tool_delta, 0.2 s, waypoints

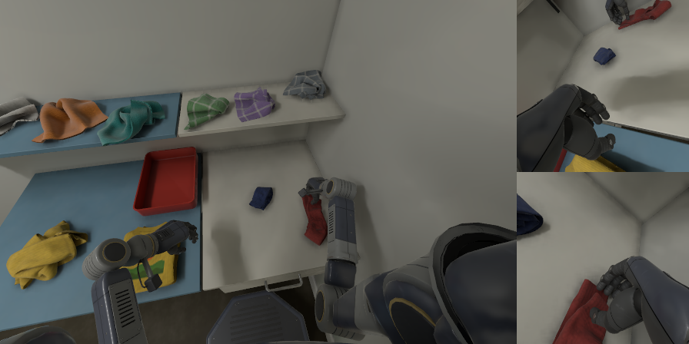R 218 706 414, 1 100 -5, -10 5 99, 28, tips 15 25 124, 21 68 125, 4 68 125, -12 69 122, -27 71 109. L -228 639 201, 6 100 7, -64 9 -76, 23, tips 15 -28 124, 21 -66 125, 4 -66 125, -12 -66 121, -28 -68 109. Base. Head -10 52. Camera 1490, 0 79 61, 100 0 0

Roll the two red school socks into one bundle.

R500499502500500500499t500500500i500500500m500501500r500500500l499500500 L500500500500500500501t500500500m500501500r500500500l500500499
